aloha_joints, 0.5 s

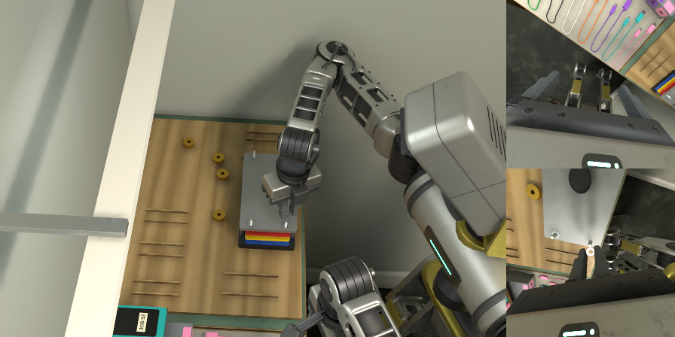R joints 87 84 -79 140 -83 96 -39, 274 -287 959, 0 0 -100, -99 -11 0, 15. L joints 109 30 -81 111 -68 100 -95, 347 75 1076, 0 0 -100, 0 -100 0, 110. Torso joints 381. Base. Camera 655 486 2103, -23 -60 -76, -95 31 4
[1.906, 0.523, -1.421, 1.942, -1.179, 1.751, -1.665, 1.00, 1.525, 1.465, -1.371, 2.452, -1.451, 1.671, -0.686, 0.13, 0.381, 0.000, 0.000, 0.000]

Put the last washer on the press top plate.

[1.906, 0.523, -1.421, 1.941, -1.179, 1.751, -1.665, 1.00, 1.465, 1.466, -1.411, 2.455, -1.532, 1.612, -0.690, 0.00, 0.381, 0.000, 0.000, 0.000]
